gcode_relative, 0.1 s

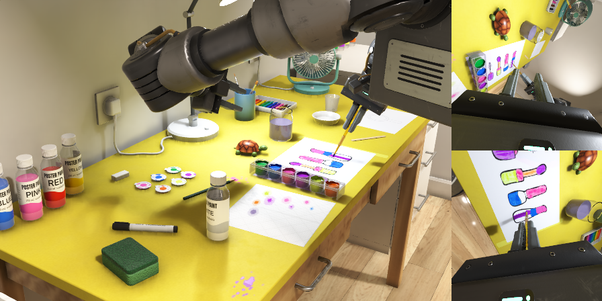R 502 -209 95, 32 14 -94, 85 38 35, 6. L 626 54 178, 5 -88 -47, 27 -44 86, 33. Camera -398 806 591, 75 -53 -40, -57 -82 1

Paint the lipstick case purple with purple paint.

T1 G91 G1 X-5.7 Y-1.5 Z0.0 A0.0 B0.0 C0.0 S0.5
